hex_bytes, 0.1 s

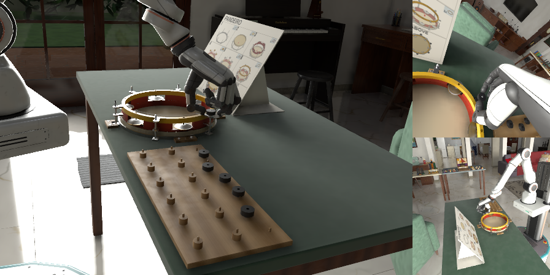R 35 371 1053, 0 100 -1, 100 0 -8, 14, tips 24 42 155, 24 92 157, 9 62 105, -14 57 94, -30 55 85. Base. Camera 426, 2 38 92, 100 -6 0

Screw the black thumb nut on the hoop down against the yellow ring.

800800800800800800EA58018188008017D1801800800800800800800800800800800800800
